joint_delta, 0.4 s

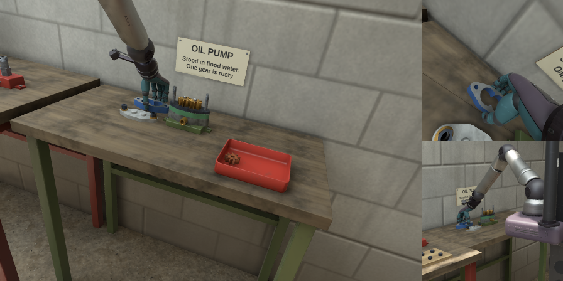R joints 33 61 15 80 5 6 -28, 664 -207 18, 0 0 -100, 99 -11 0, 56, tips 15 12 124, 21 82 125, 4 82 125, -12 83 122, -27 82 111. Torso joints 698. Base. Camera -213 -498 389, 88 6 -47, 14 -98 14

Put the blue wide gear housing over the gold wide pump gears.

R500500500501500500500481t505547485i499474495m500487497r500491499l499505499 B500500500
